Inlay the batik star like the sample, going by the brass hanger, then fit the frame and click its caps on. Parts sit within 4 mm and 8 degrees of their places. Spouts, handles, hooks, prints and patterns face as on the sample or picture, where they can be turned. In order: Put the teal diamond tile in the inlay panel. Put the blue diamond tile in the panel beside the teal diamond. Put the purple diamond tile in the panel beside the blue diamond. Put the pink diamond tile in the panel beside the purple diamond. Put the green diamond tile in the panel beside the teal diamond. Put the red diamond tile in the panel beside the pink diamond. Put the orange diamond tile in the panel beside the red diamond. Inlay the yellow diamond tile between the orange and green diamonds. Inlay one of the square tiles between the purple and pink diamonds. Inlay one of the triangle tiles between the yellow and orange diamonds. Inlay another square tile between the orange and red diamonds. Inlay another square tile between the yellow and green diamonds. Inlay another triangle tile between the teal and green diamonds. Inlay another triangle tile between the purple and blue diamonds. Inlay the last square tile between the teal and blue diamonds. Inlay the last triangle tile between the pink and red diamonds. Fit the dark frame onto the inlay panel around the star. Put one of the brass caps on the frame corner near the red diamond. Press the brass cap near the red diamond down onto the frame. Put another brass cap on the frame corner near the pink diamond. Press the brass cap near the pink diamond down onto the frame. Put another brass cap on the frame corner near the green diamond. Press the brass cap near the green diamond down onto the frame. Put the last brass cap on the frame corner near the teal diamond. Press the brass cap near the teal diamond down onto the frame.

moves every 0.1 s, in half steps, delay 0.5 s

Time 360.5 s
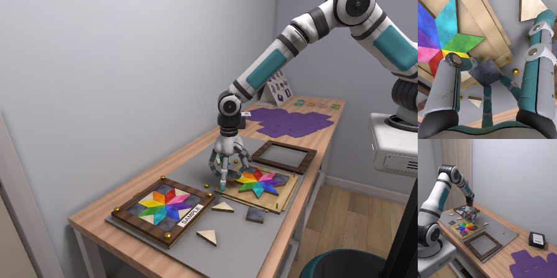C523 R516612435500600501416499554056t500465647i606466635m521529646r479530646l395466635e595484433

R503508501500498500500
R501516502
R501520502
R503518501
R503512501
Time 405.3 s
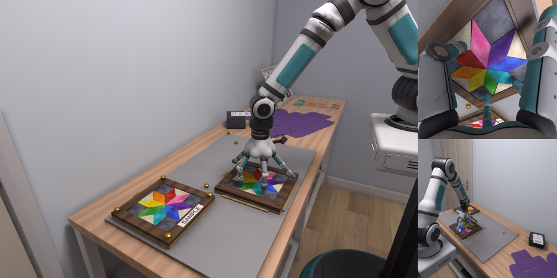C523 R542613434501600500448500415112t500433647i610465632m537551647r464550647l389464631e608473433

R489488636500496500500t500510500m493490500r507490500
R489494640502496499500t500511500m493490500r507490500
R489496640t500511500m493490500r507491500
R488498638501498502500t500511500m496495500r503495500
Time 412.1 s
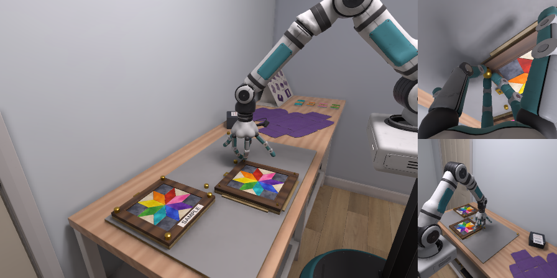C523 R534612470500600499447500415014t500484647i608465633m509512647r492511647l395466636e604478450

hold
hold
hold
R503498501t500501499m499499499r501499499l498499498
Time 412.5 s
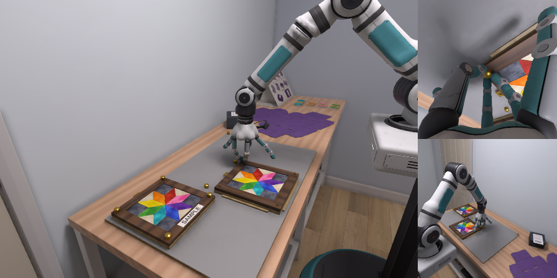C523 R534614470500600500447500415014t500484647i608465633m509512647r492511647l395466636e603479450

R503500501t500499500m500499500r500499500l499500500
Rm500501500r500501500
Rt500499500m501501500r499501500
Rt500499500
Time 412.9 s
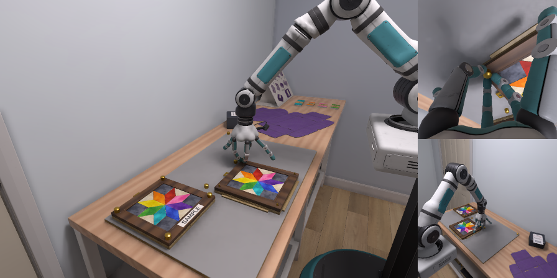C523 R534615470500600500447500415014t500484647i608465633m509512647r492511647l395466636e603479450

R501494502502500499500t500498500m501501500r499501500
R499484498507500496500t500495500m503504500r497504500
R497474490514500492500i502499498r497505500l496499497
R490482476520500488500i503499497r497504499l495498496
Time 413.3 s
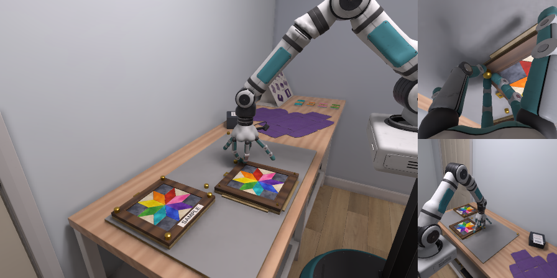C523 R534616470499600500447500415015t500483647i608465633m509513647r491512648l395466636e603479450

R482498467524500485500t500500499i504499497l495498495
R486506478519500489500l497499497
R498508492510500494500l497499497
R504512500505500497500m500500499l497499498
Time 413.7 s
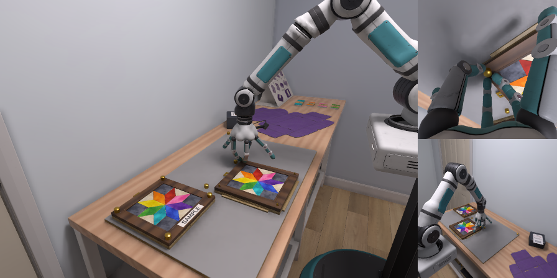C523 R534613470502600504447504415021t500480647i608465633m511515647r490514647l394466635e603479449

R504516502l496499496
R503522501t500499501l497499497
R504526500
R504530500t500498502
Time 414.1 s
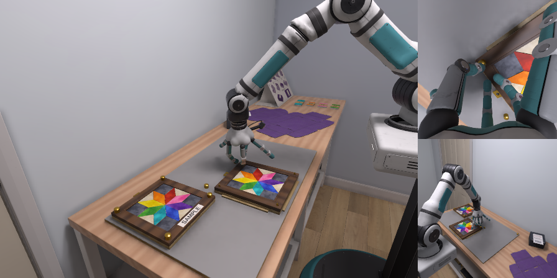C523 R531613465511598518448521417026t500479646i612463629m512517647r488517646l391465633e598482442

R505532501t500498503
R505532501
R505532501494500501500
Rt500497504
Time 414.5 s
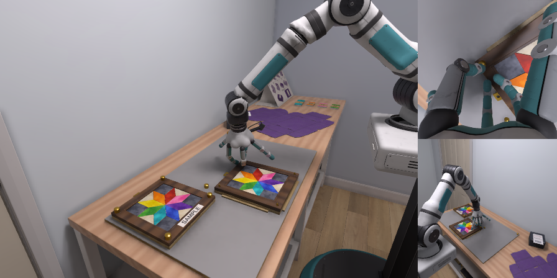C523 R531614465512597521448524418025t500480645i612463630m512517646r487517646l388464630e597483442

Rt500497504
R505530501t500493504m502503500r498502500
R503518501t500489504m503505500r497504500
R503504501492500502500t500488504
R505488504490500506500t500488504
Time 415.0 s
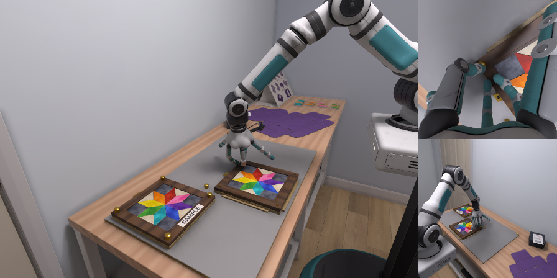C523 R531614465513597522449525418025t500480645i612463630m512517646r487517646l387463629e596484441

R507476507488500507500
R506474517486502508500t500499499
R503482531486502508500t500505497
R500486558485504509500
R496484586484508512500
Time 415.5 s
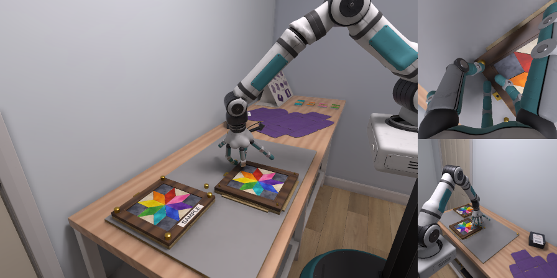C523 R531614464513597521449524418033t500477646i612463630m514520646r485520646l387463629e597484441

R496484608486508511500
R496488617489508509500t500501500
R496494620494510506500
R494496621498510501500
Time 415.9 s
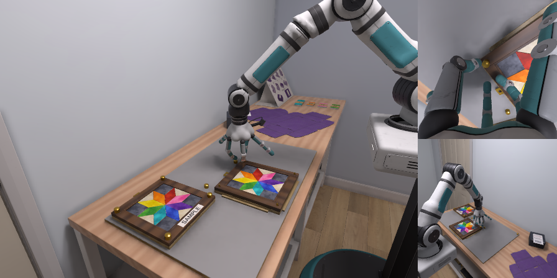C523 R531610468508599512447514417039t500470648i612463630m515522646r484521647l387463629e601480445

R494498621500510500500
R496500620501510502500
R496500620501510502500
R494500621502510499500
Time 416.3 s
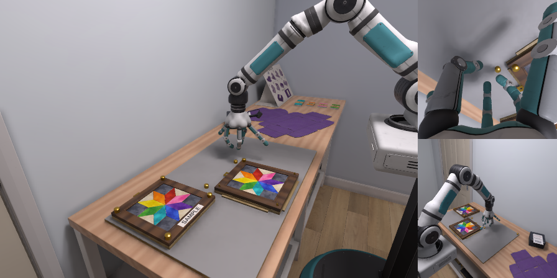C523 R529607490500600501441501419037t500473647i612463630m515522646r484521647l387463629e603482458

R494502621502510499500
R495508618501510502500
R497512607501510502500
R497514591503508501500
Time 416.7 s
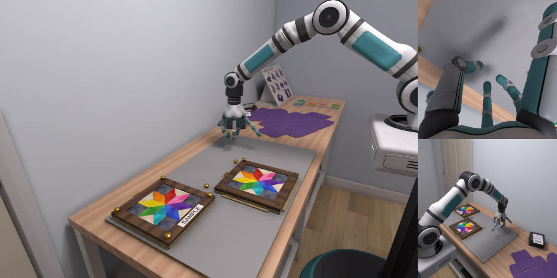C523 R528607517500600500435499424037t500474647i612463630m515522646r484521647l387463629e601490471

R498512562503504501500
R499508536501502502500
R499500514501502502500
hold
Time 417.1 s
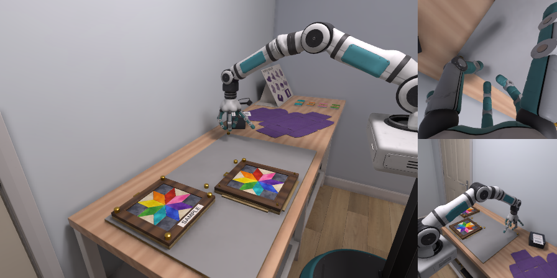C523 R526608543500600499430500429037t500474647i612463630m515522646r484521647l387463629e599507484

R502498499
hold
R502502499t500502500m500499500r501499500
R501516497t500505500m498496500r503496500
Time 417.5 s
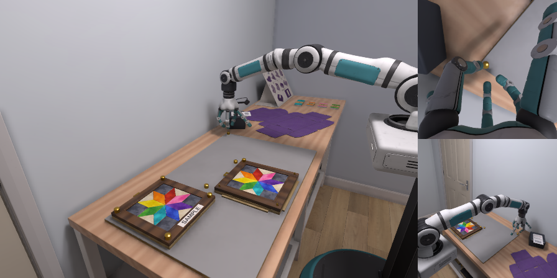C523 R525611558500600500427500432037t500474647i612463630m515522646r484521647l387463629e598524491

R501532497t500505500
R499538498t500505500m497496500r503496500
R501536497t500505500m497496500r503496500
R502526496t500505500m497496500r503496500
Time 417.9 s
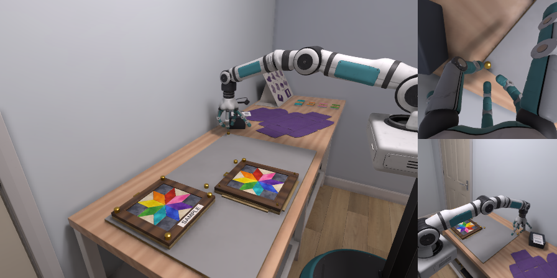C523 R525611559500600500426500432037t500474647i612463630m515522646r484521647l387463629e598524491

R503514498t500505500m497496500r503496500
R502504499t500505500m497496500r503496500
Rt500505500m497496500r503496500
Rt500505500m497496500r503496500
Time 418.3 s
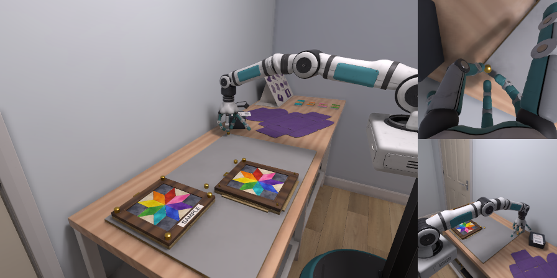C523 R525617559500600500427500432028t500479647i612463630m513518646r487518647l387463629e597528492

Rt500502499m499499499r501498499
Rt500502498i498501501m499499498r502498498l502501502
Ri497501503l504501503
Ri497501503l504501504
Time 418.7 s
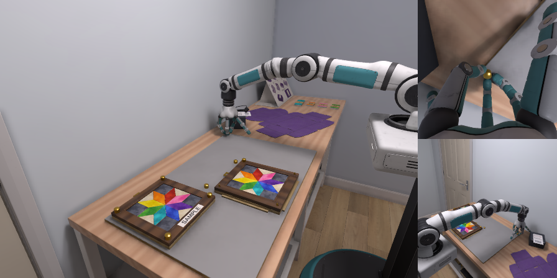C523 R525622559500600500427500432017t500484647i612463630m510514647r490513647l387463629e597531492

Ri497501502r501499499l503501503
Ri499500501l502501502
R502496496l501500500
Ri499500501l499500499
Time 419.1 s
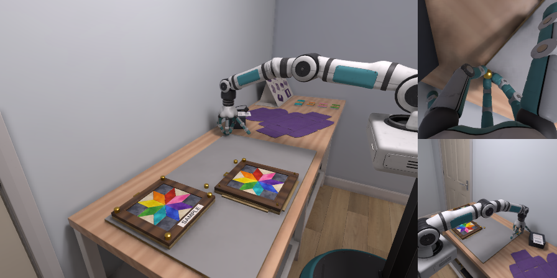C523 R525622558500600500427500432015t500486647i612464630m510513647r491512647l387464629e597531492

Ri499500500l501500500
hold
Ri500501500
R502492499
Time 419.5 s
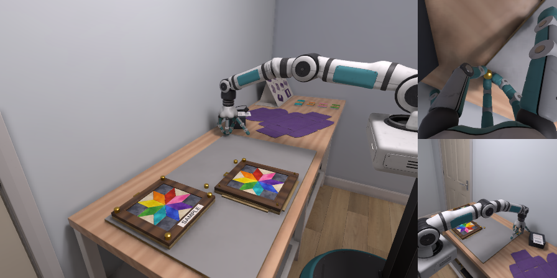C523 R525622559500600500427500432015t500486647i608465633m510513646r491512647l391465633e597531492

R502478499
R506460494
R510448482
R517446466
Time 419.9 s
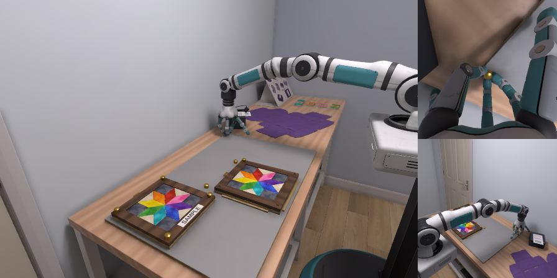C523 R525621558500600500427500432015t500486647i608465633m510513646r491513647l392465633e597530492

R528458446
R535470430500502500500
R538484416
R543494406499502498500
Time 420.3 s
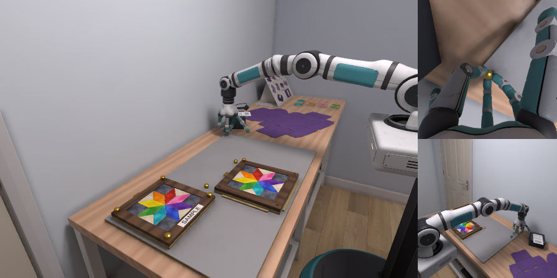C523 R525617558500600500426500432015t500486647i608466633m510513646r491513647l393465634e598526491

R550498397499502498500
R554498390499502498500
R556500384499502498500
R556500384499502498500
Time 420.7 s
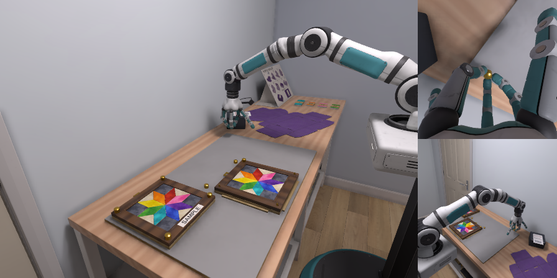C523 R530608547499600500426500433015t500486647i608466633m510513646r491513647l393465634e601505485

R556498384499502498500
R556498384497502499500
R556498384498502501500
R555500387500502500500
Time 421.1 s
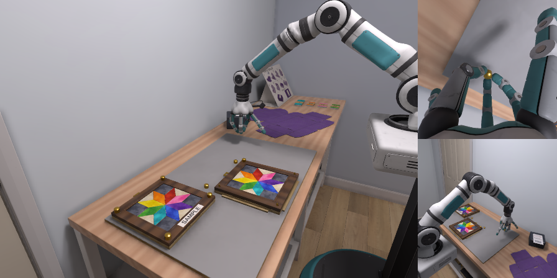C523 R540608525500600501425500434015t500486647i608466633m510513646r491513647l393465634e607486474

R555500387499502498500
R556498384497504499500
R556498384
R555502387497502499500
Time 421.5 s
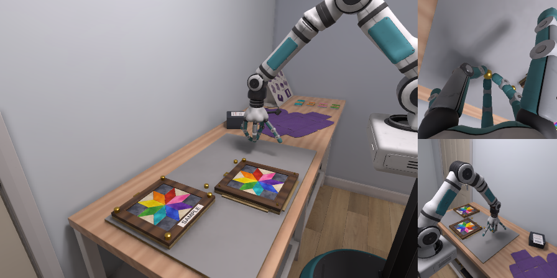C523 R552608499500600501424500435015t500486647i608466633m510513646r491513647l393465634e615474461

R551504396499502498500
R545506409
R534506433
R520504460497502499500
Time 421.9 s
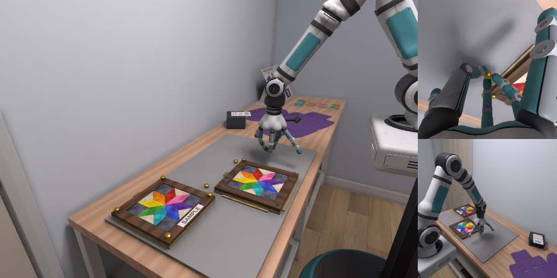C523 R564608473500600501422500437015t500486647i608466633m510513646r491513647l393465634e623465448

R509502480
hold
hold
hold
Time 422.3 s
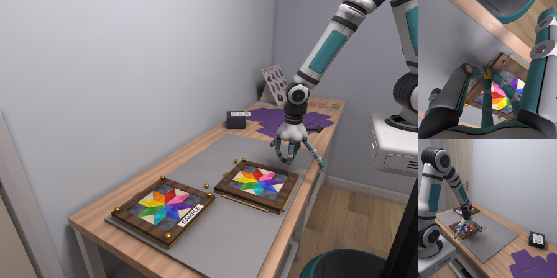C523 R575609450500600502422501438015t500486647i608466633m510513646r491513647l393465634e629461439

hold
hold
R502500503
hold
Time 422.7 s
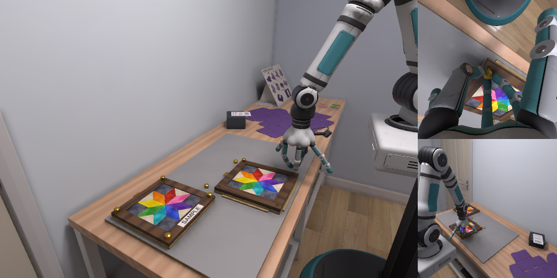C523 R578610444500600501421501439015t500486647i608466633m510513646r491513647l393465634e630460437

hold
R502506496
R503516493
R504516495
R503510498
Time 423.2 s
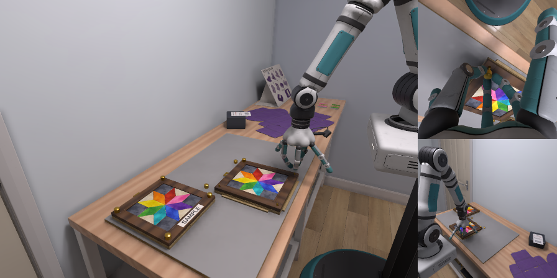C523 R578610444500600500421501439015t500486647i608466633m510513646r491513647l393465634e630460437

R503506501499500503500
R501506502
R503508501
R503508501
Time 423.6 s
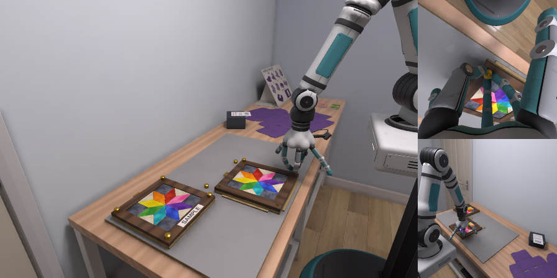C523 R578612443501600500421501439015t500486647i608466633m510513646r491513647l393465634e628461437

hold
hold
R503498501
hold
